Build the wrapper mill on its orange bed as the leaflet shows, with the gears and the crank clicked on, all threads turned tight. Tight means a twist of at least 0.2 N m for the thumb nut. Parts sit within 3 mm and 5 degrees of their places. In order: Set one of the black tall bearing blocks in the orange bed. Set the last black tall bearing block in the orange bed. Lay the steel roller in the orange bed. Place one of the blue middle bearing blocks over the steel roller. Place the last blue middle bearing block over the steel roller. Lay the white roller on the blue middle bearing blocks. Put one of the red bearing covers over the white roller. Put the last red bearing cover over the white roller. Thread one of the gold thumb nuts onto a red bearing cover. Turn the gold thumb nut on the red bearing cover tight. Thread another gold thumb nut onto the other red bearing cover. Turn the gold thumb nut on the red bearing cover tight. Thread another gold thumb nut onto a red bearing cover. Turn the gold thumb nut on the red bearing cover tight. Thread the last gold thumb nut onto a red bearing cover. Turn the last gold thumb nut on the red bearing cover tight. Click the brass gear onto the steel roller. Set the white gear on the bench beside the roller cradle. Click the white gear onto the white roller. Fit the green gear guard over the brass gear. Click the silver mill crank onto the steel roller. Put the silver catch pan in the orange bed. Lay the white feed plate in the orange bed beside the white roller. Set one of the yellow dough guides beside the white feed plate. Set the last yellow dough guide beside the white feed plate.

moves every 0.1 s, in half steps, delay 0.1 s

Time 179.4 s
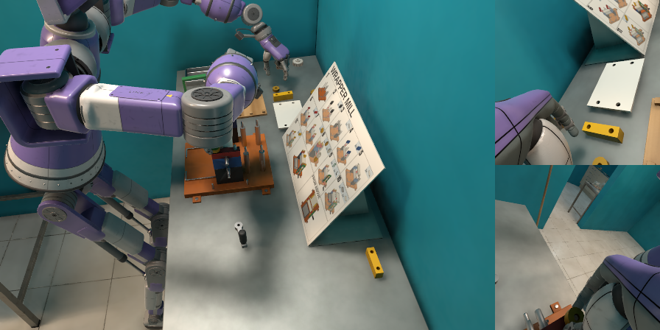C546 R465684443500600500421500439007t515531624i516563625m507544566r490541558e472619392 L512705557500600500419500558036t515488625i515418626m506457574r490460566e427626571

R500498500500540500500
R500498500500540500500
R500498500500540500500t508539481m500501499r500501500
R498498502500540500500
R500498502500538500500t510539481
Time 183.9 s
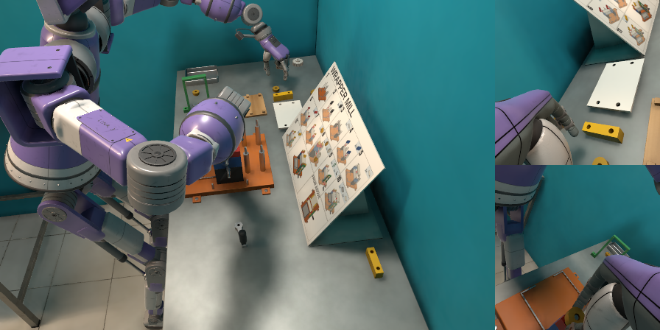C546 R464684442499600500456500590008t513531624i515563625m507545562r490543556e453619355 L512705557500600500419500558036t515488625i515418626m506457574r490460566e427626571

R502500500500516500500
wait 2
R500498500t513531487i505470487
Rt505511497i501489497
Rt500499500i500501500
R502496498i500501500
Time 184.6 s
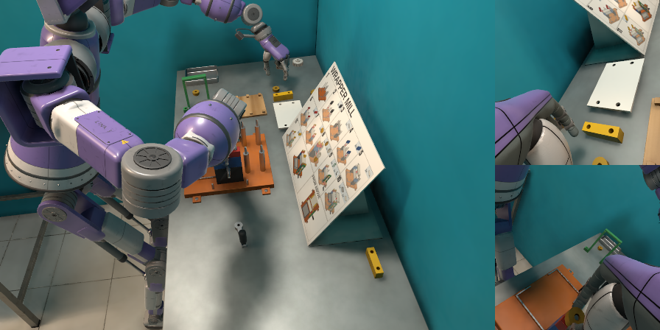C546 R464684442499600500462499592010t512530624i516564626m507545562r490543556e452619354 L512705557500600500419500558036t515488625i515418626m506457574r490460566e427626571

R502494498t501499500i500502500
R502494500t501498500i500501500
R500496500t501493500i500504500m500500502r500499501
Rt502492500i500508499m500499506r500499505
Ri499507499m500498507r500499505
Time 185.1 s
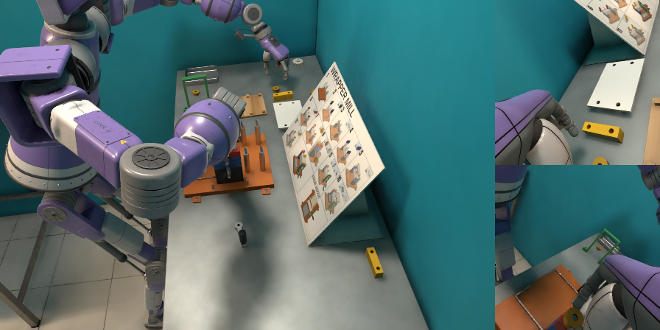C546 R464683442499600500463500593017t513525624i516569626m507545564r490542557e452618354 L512705557500600500419500558036t515488625i515418626m506457574r490460566e427626571

Ri499502500m500499507r500499505
R500496500t501497500i499501500m500500506r500499505 L500502500t500496500i500503500
R500482500i500501500r500499504 L498516500t500493500i500505500
R500466496r500499503 L498532500i500505500
R505454476 L496544500500498502500t500496500i500505500
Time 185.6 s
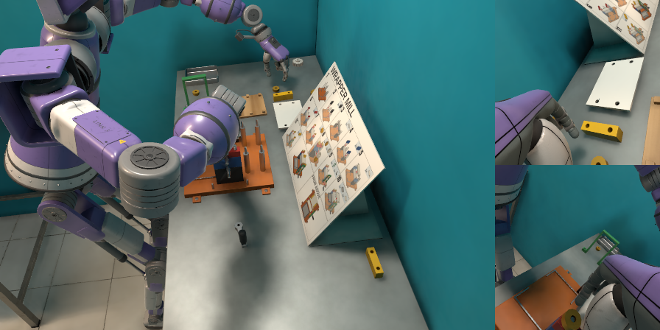C546 R464680442499600500463500593025t515519624i515575625m507543573r490541565e452618354 L512707557500600500419500558029t515483625i515422626m506457574r490460566e427627571

R513452451500502500500e466476468 L498546500t500496500i500506500
R518460421e446480453 L498544500t500496500i500506500
R523470401500502500500e435490448 L498536500t500496500i500506500
R526476389500502500500e431496450 L500526500t500496500i500506500
R528478389 L502514500t500495500i500506500
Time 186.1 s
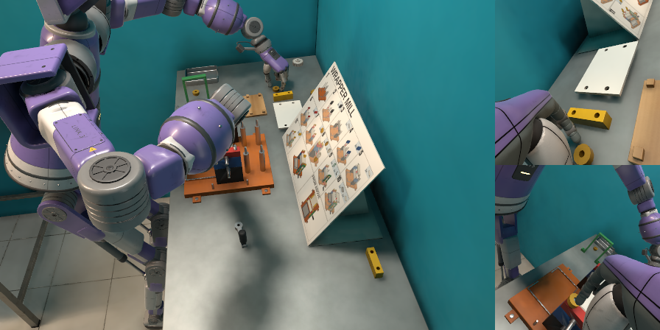C546 R468670425500600501464499593025t515519624i515575625m507543574r490540566e441614345 L511718557499600500418500558019t515478625i515430626m506457574r490460566e429633568

R526480393498502500500 L500510500t499495500i500506500
R523478399 Lt499495500i500506500
R519484417498502500500 Lt500495500i501507500
R515490439 Lt501496499i501505499
R510494466 Lt502489497i502511496m500500498r500500498
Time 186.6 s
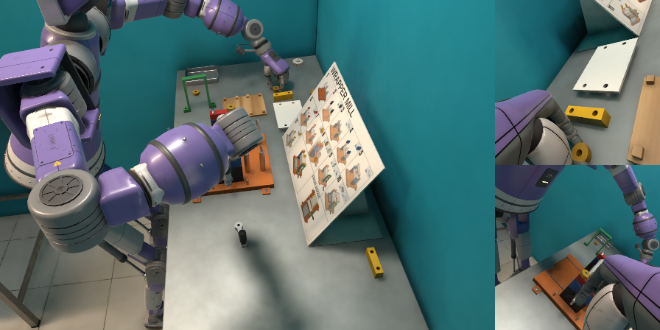C546 R474665400500600500466500594025t515519624i515575625m507543574r490540566e427614337 L511719557500600500418500558011t514473625i515437627m506457574r490460566e430635567

Lt502482495i502516494m500500497r500500497
Lt502482494i502516494m500500497r500500497
Lt502481494i503517494m500500497r500500497
Lm500500497r500500497
Lm500500497r500500497
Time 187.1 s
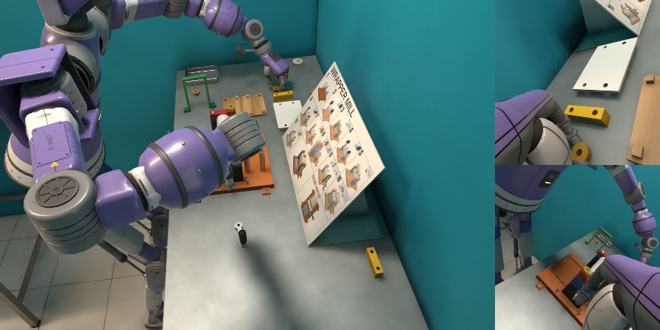C546 R475665397500600500466500594025t515519624i515575625m507543574r490540566e426614336 L511719557500600500418500558009t515472624i516438626m506456570r490460561e430635567

Lm500500497r500500497
hold
L498496500t503482495m500500497r500499498
L498480498
L498460492500502500500m500500497r500499498
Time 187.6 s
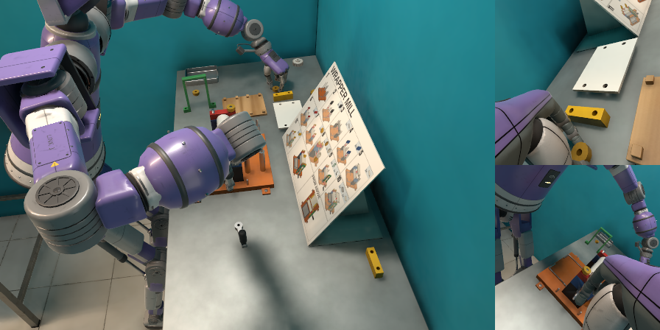C546 R475665397500600500466500594025t515519624i515575625m507543574r490540566e426614336 L511719557499600500418500558009t515472624i516438626m506456566r490459558e429635568

L492444470500508500500
L483438443500516500500e485452519
L476440419500522500500m500499499r499498499e487452515
L471440400498526500500e493458510
L468446394498528500500
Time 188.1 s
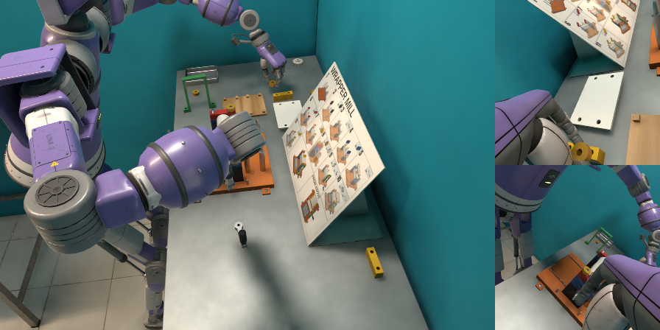C546 R475665397500600500466500594025t515519624i515575625m507543574r490540566e426613336 L507704543500600500426500567010t515472624i516438626m507456563r490457556e426625572

L468446390500530500500
L468452392500530502500
L468452386498530502500
L468460388498528500500e527478485
L466460384498530500500t504482495e533476480
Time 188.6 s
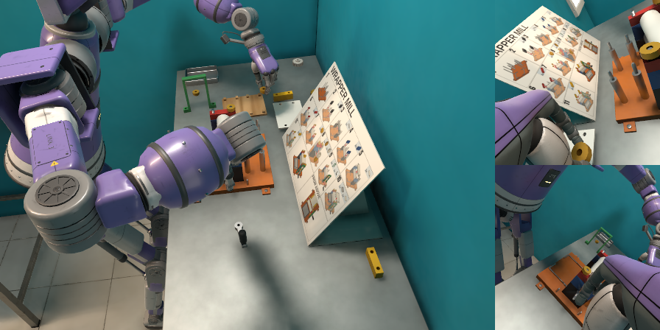C546 R475665397500600500466500594025t515519624i515575625m507543574r490540566e426613336 L499691515500600500446500584010t515472624i516438626m507455563r489456555e427618572

L466462386500532500500e542478472
L466462388500530500500e544480468
L466464386500530502500e548482463
L466462386498530500500e553482453
L466466384498532500500e555482447
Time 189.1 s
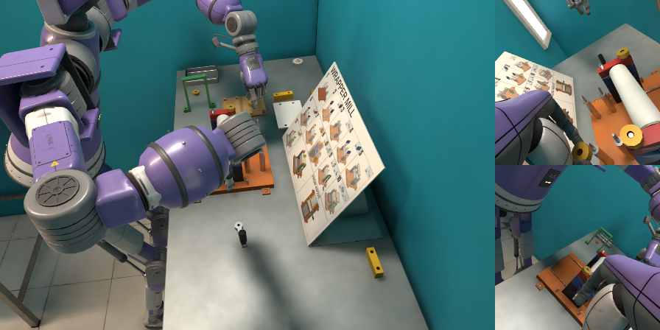C546 R475665397500600500466500594025t515519624i515575625m507543574r490540566e426613336 L490681485500600500471500596010t516472624i516438626m507455563r489456555e438612564

L466472384498532500500e557486437
L464478382500532500500
L468480386500530500500
L468490394500528502500
L473498406498524500500e542502426
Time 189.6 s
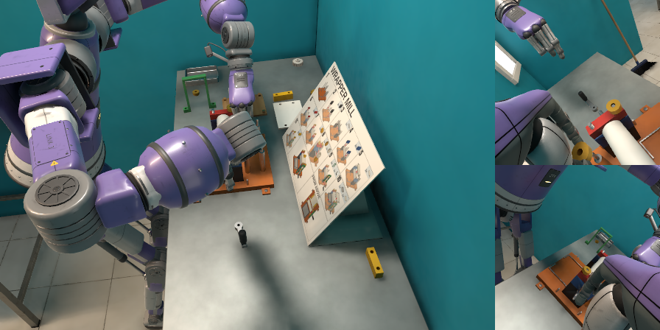C546 R475665397500600500466500594025t515519624i515575625m507543574r490540566e426613336 L481675455500600500499500600010t516472624i516438626m507455563r489456555e453609547

L483516441498516500500
L491528473
L496524492
hold
hold
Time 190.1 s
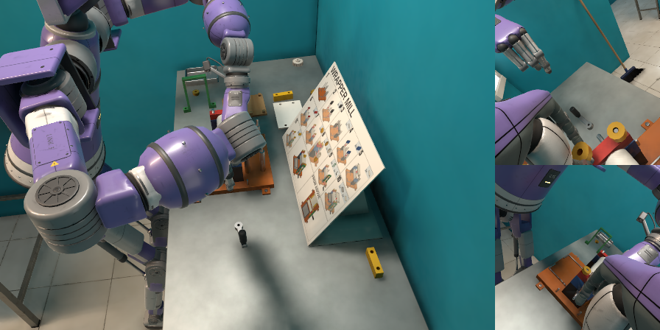C546 R475665397500600500466500594025t515519624i515575625m507543574r490540566e426613336 L478679444500600499508501600010t516472624i516438626m507455563r489456555e460612536

hold
L500500500
L502504498500500498500
hold
L500504498
L500504500
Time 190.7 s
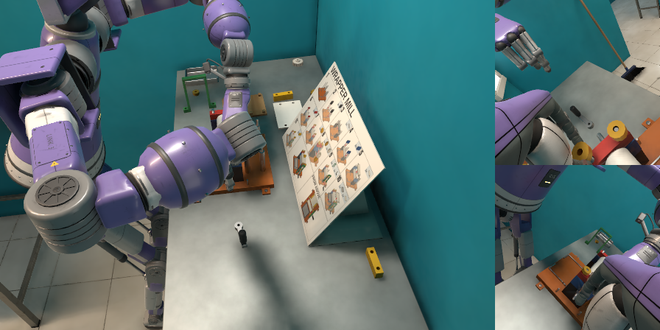C546 R475665397500600500466500594025t515519624i515575625m507543574r490540566e426613336 L478680444501600499508501600010t516472624i516438626m507455563r489456555e460612535

L500506500
L500506500
L500508500
L500508500
L500508500
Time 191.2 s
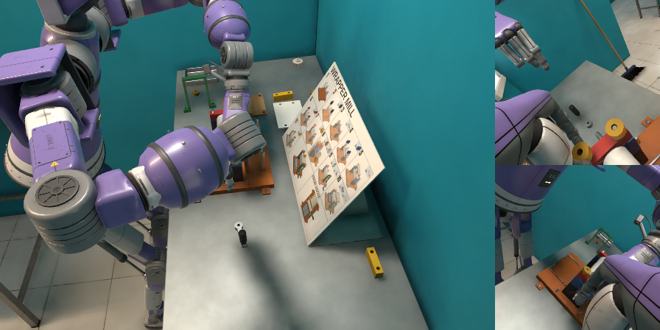C546 R475665397500600500466500594025t515519624i515575625m507543574r490540566e426613336 L478682444501600499508501600010t516472624i516438626m507455563r489456555e460613535

L500510500
L500510500
L500508500
L500506500
hold
L500500500
hold
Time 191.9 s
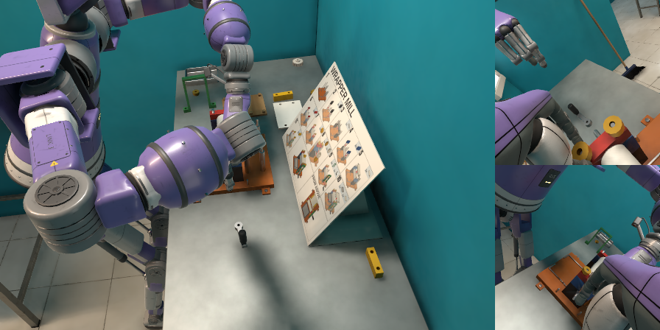C546 R475665397500600500466500594025t515519624i515575625m507543574r490540566e426613336 L478683444501600499508501600010t516472624i516438626m507455563r489456555e460614535

hold
hold
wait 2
L500502500500538500500
L500502500500574500500
L500502500500594500500
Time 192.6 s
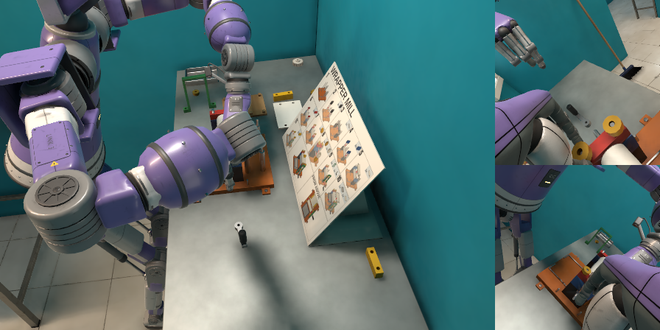C546 R475665397500600500466500594025t515519624i515575625m507543574r490540566e426613336 L478683444501600500517500599010t517471624i516438626m507455563r489456555e460616534

L498502500500598500500e520530427
L498502500500600500500
L498502500500600500500e517506407
L498502500500598500500
L500502502502600500500
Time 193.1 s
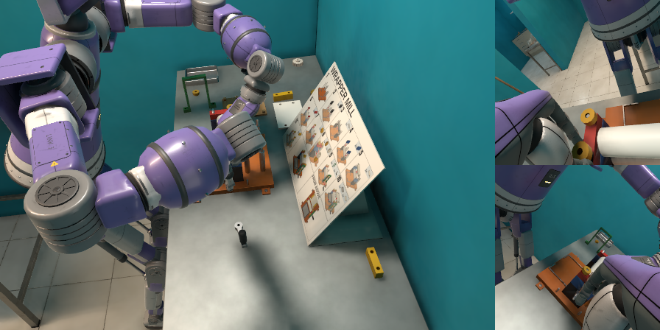C546 R475665397500600500466500594025t515519624i515575625m507543574r490540566e426613336 L477683443500600498590501544010t517471624i516438626m507455563r489456555e465624511

L500502502502598498500
L500502502502594498500
L500502502502564498500
L500502500502526500500
Lt500482495i502518494
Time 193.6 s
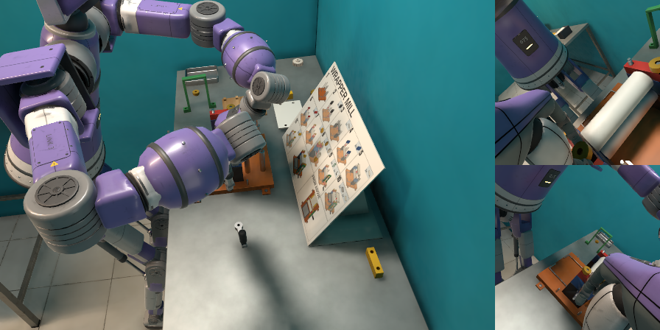C546 R475665397500600500466500594025t515519624i515575625m507543574r490540566e426613336 L477683444499600499597501474010t518471624i516438626m507455563r489456555e465624495

hold
Lt500486496i502515495
L500502500500496498500t500495499i501506499
L502502500500492498500t501500500i501500500
L502502500500486500500t500501500i500499500
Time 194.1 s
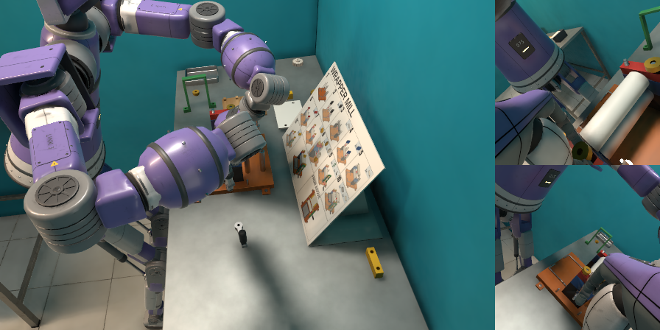C546 R475665397500600500466500594025t515519624i515575625m507543574r490540566e426613336 L477683444499600499597500475011t517472625i516437626m507455563r489456555e465624495

L500502500500480500500t500502500i500498500
L500502500500462500500t500502500i500498500
L502502502500444500500t500505500i500494500m500500501r500501501
L502502502500424500500t499509500i500490500m500501505r500502505
L502500502500410500500t499514500i500486500m500502507e495508586
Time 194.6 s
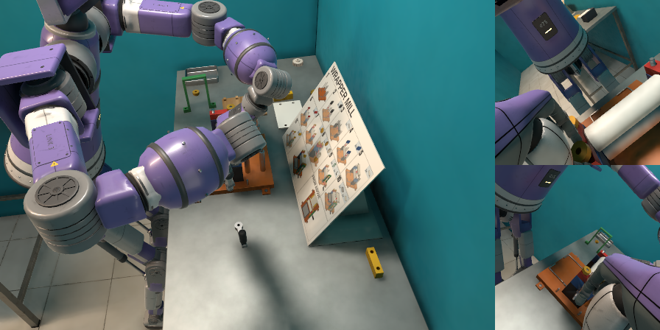C546 R475665397500600500466500594025t515519624i515575625m507543574r490540566e426613336 L477684444500600499600500508018t517476625i516432626m507455564r489457556e465626501

L500500500498404500500t499513500i500486500m500501507r501501505
L500500500498402500500t499508500m500500506r501501505
L500502500498404502500i499496499r500501505e481496591
L502502502498402502500r500501504
L502500502500404500500m500500501
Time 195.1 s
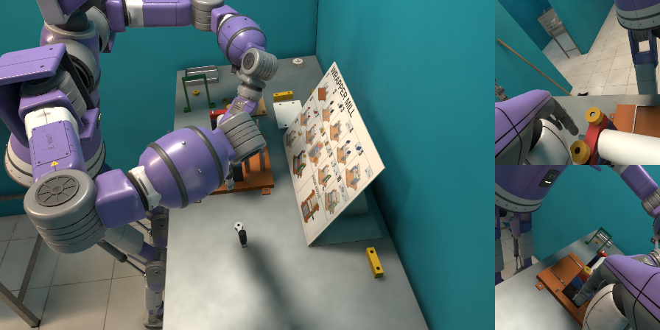C546 R475665397500600500466500594025t515519624i515575625m507543574r490540566e426613336 L478684444501600499551500586039t515491625i515416625m507457573r490460565e461626529

L500502500500408500500
L498500500498440500500e490468534
L498500500498476500500
hold
hold
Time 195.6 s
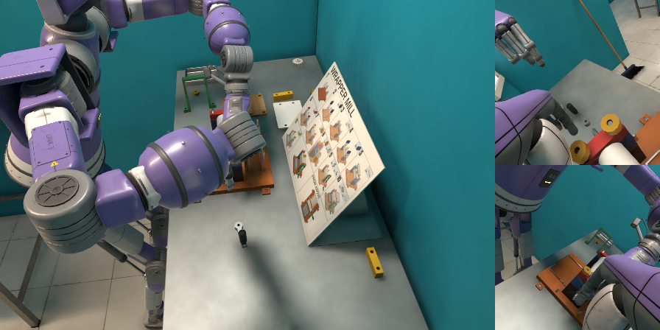C546 R475665397500600500466500594025t515519624i515575625m507543574r490540566e426613336 L478684444501600499509501600039t515491625i515416625m507457574r490460566e459621537

L501498514500500502500
L498494528502500504500
L488496535
L478498537
L482500541
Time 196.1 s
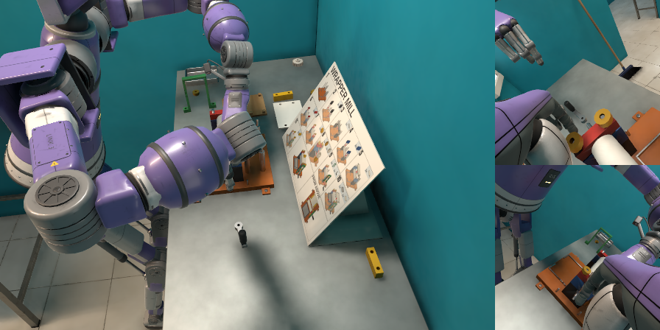C546 R475665397500600500466500594025t515519624i515575625m507543574r490540566e426613336 L476683449500600500509500600040t515491625i515415625m507457574r490460566e457620540

L498500542
L518502535
L535502522i500506501
L544500504i498506501
L543500484i496503500
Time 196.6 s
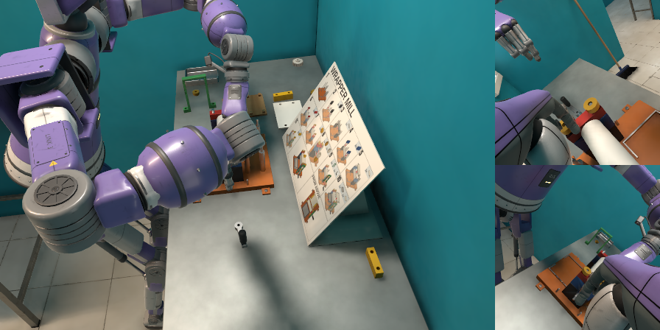C546 R475665397500600500466500594025t515519624i515575625m507543574r490540566e426613336 L478683458499600500510500600038t515491625i518419626m507457574r490460566e453621547

L526502465i497498500e520496467
L506502458i498495500e520492467
L482500463i499492500
L465502474i500491499
L458500494500500500500i501493499
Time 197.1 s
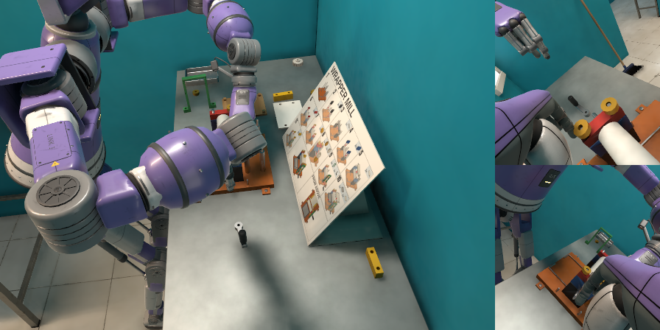C546 R475665397500600500466500594025t515519624i515575625m507543574r490540566e426613336 L481683450500600500508500600039t515490625i513417626m507457574r490460566e457621541

L461500514i502498500
L480500531i502501500
L498502538
L518502533i501505500
L533500522i500508501
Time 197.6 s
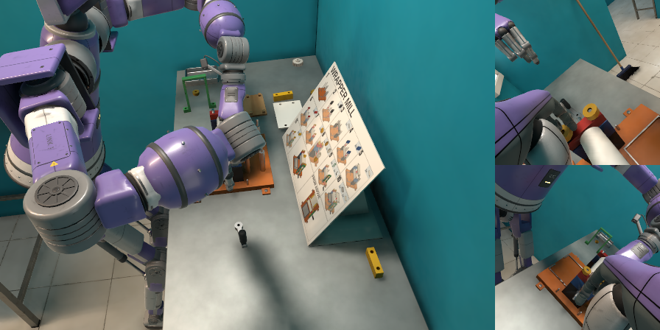C546 R475665397500600500466500594025t515519624i515575625m507543574r490540566e426613336 L475684455500600500509500600043t515491625i516409625m507457574r490460566e454621546

L544500504i498509501
L547500485i495508500e515498475
L530502466i495500500e522496465
L506502456i497496500e520496467
L482502463i498493500e513496477
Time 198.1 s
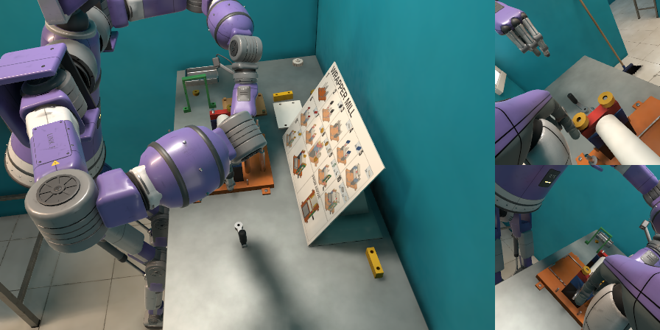C546 R475665397500600500466500594025t515519624i515575625m507543574r490540566e426614336 L482684453500600500509500600035t515490625i514424625m507457574r490460566e456621542

L465500476i499491500
L458500494i501493500
L461500514i502498500
L478500531i502502500
L498502538i502504500
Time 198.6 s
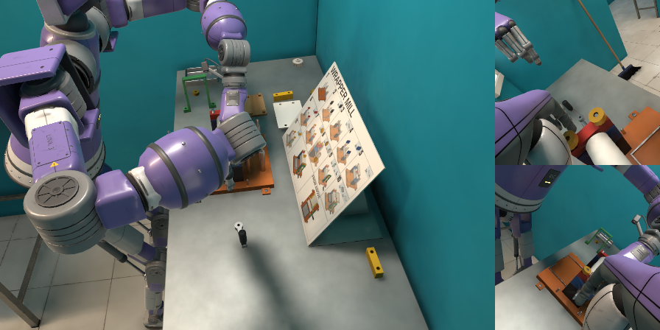C546 R475665397500600500466500594025t515519624i515575625m507543574r490540566e426613336 L475683451500600500508500600042t515491625i514410625m507457574r490460566e456620543

L518502533i501505500
L535502522i500507500
L544500502i498507500
L545500484i496505500e515498475
L528502467e520494467
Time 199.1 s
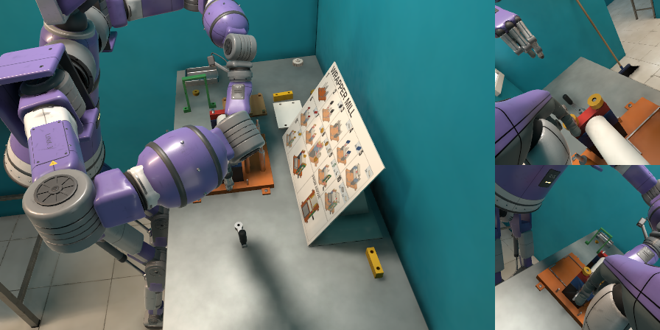C546 R475665397500600500466500594025t515519624i515575625m507543574r490540566e426613336 L480684457500600500509501600036t515491625i517422625m507457574r490460566e453621546

L506502458i497495500
L482500461i497492500
L465500472i498490500
L458500494i500492500
L461500514i501498500
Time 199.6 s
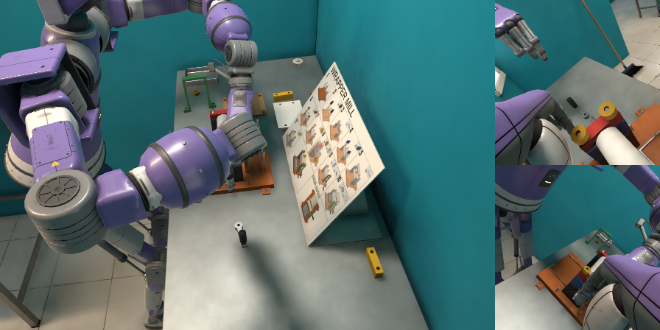C546 R475665397500600500466500594025t515519624i515575625m507543574r490540566e426613336 L479684449500600500508500600040t515490625i512413625m507457574r490460566e457620541

L478500531i502501500
L496502538i502504501
L518502533i501505501
L535500522i500508501
L544500504i498509500e509500488
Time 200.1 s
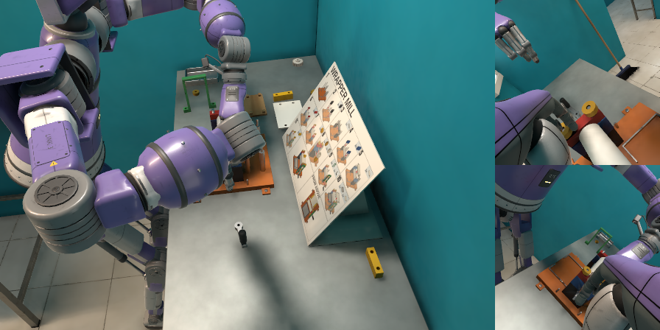C546 R475665397500600500466500594025t515519624i515575625m507543574r490540566e426613336 L475684456499600500509501600043t515491625i518409626m507457574r490460566e453621547

L549500487i495510500e515498475
L538502468i494504499e520498467
L510502457i496496499e520496465
L484502463i498493500
L468500470i499490500
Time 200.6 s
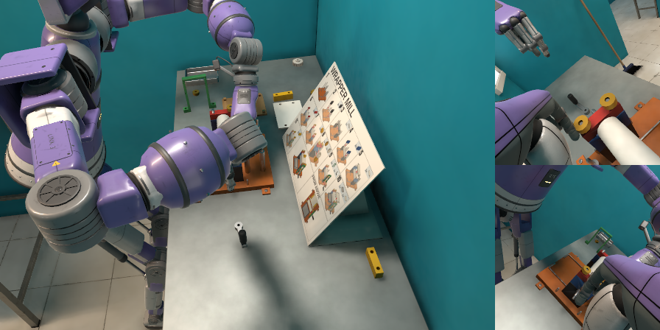C546 R475665397500600500466500594025t515519624i515575625m507543574r490540566e426613336 L482684452499600500508500600035t515490625i514424625m507457574r490460566e456621542

L461500474i500492500
L467500474i501497500
L491500473i502499500
L509500474i502501500
L513500485
